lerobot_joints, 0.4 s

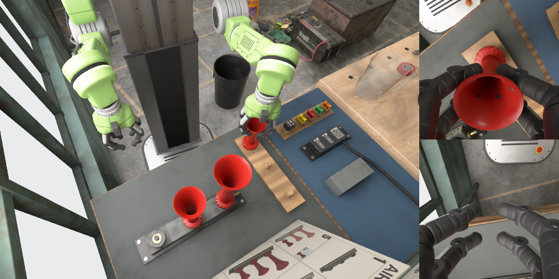R joints 0 -47 40 124 110 159 20, 259 -197 121, 0 0 -100, 0 100 0, 17, tips 18 -17 146, 18 17 146, -18 16 146, -18 -16 146. L joints -5 -45 63 92 124 143 12, 346 171 107, 0 -1 -100, 46 89 0, 14, tips 19 15 146, 18 -15 146, -18 -16 146, -18 15 146. Torso joints 830. Base. Camera 658 -114 715, -46 20 -86, 36 93 3
{"right_j1.pos": -0.2, "right_j2.pos": -47.5, "right_j3.pos": 40.1, "right_j4.pos": 124.1, "right_j5.pos": 110.1, "right_j6.pos": 159.3, "right_j7.pos": 20.4, "right_grip.pos": 14, "right_thumb_x.pos": 18.4, "right_thumb_y.pos": -16.6, "right_thumb_z.pos": 146.2, "right_index_x.pos": 18.4, "right_index_y.pos": 16.8, "right_index_z.pos": 146.2, "right_middle_x.pos": -18.4, "right_middle_y.pos": 16.1, "right_middle_z.pos": 146.1, "right_ring_x.pos": -18.4, "right_ring_y.pos": -16.4, "right_ring_z.pos": 146.5, "left_j1.pos": -5.4, "left_j2.pos": -45.2, "left_j3.pos": 63.4, "left_j4.pos": 92.2, "left_j5.pos": 124.3, "left_j6.pos": 142.8, "left_j7.pos": 11.9, "left_grip.pos": 11, "left_thumb_x.pos": 18.9, "left_thumb_y.pos": 15.0, "left_thumb_z.pos": 145.8, "left_index_x.pos": 18.4, "left_index_y.pos": -14.6, "left_index_z.pos": 145.9, "left_middle_x.pos": -18.4, "left_middle_y.pos": -15.7, "left_middle_z.pos": 146.0, "left_ring_x.pos": -18.4, "left_ring_y.pos": 15.4, "left_ring_z.pos": 145.7, "t1.pos": 829.7, "forward.pos": 0.0, "left.pos": 0.0, "turn_left.pos": 0.0}

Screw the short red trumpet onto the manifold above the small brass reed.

{"right_j1.pos": -0.2, "right_j2.pos": -47.5, "right_j3.pos": 40.1, "right_j4.pos": 124.1, "right_j5.pos": 110.1, "right_j6.pos": 159.3, "right_j7.pos": 20.4, "right_grip.pos": 14, "right_thumb_x.pos": 18.4, "right_thumb_y.pos": -16.2, "right_thumb_z.pos": 147.0, "right_index_x.pos": 18.4, "right_index_y.pos": 16.9, "right_index_z.pos": 146.1, "right_middle_x.pos": -18.4, "right_middle_y.pos": 16.5, "right_middle_z.pos": 146.1, "right_ring_x.pos": -18.4, "right_ring_y.pos": -16.1, "right_ring_z.pos": 145.9, "left_j1.pos": -5.5, "left_j2.pos": -47.3, "left_j3.pos": 68.5, "left_j4.pos": 91.3, "left_j5.pos": 121.0, "left_j6.pos": 147.0, "left_j7.pos": 8.8, "left_grip.pos": 0, "left_thumb_x.pos": 18.9, "left_thumb_y.pos": 1.6, "left_thumb_z.pos": 140.1, "left_index_x.pos": 18.4, "left_index_y.pos": 4.6, "left_index_z.pos": 136.6, "left_middle_x.pos": -18.4, "left_middle_y.pos": 4.5, "left_middle_z.pos": 136.7, "left_ring_x.pos": -18.4, "left_ring_y.pos": -4.1, "left_ring_z.pos": 137.1, "t1.pos": 829.8, "forward.pos": 0.1, "left.pos": 0.0, "turn_left.pos": 0.0}
